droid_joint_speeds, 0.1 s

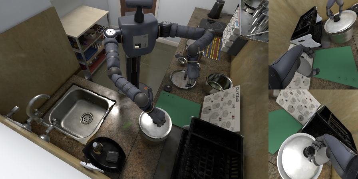R joints 76 9 -43 43 67 -76 -33, 724 -73 245, -1 0 -100, 57 82 0, 30, tips 16 25 124, 22 72 126, 4 68 125, -13 64 122, -27 66 109. L joints 94 58 -82 115 69 -75 50, 541 210 304, 0 0 -100, -98 18 0, 46, tips 15 -17 125, 24 -77 125, 7 -77 126, -10 -40 66, -21 -39 60. Torso joints 768. Base. Camera 1012 -303 1028, -56 16 -81, 26 96 1

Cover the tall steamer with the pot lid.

[-0.02, -0.02, -0.01, -0.02, -0.02, 0.03, -0.01, 0.84, -0.011, -0.011, 0.010, -0.007, -0.003, -0.010, 0.000, 0.000, 0.000, 0.000, 0.000, 0.000, 0.000, 0.000, 0.000, -0.01, 0.02, 0.00, -0.01, 0.01, 0.02, -0.02, 0.52, 0.000, 0.000, 0.000, 0.000, 0.000, 0.000, 0.000, 0.000, 0.000, 0.000, 0.000, 0.000, 0.000, 0.000, 0.000, 0.001, 0.000, 0.000, 0.00]
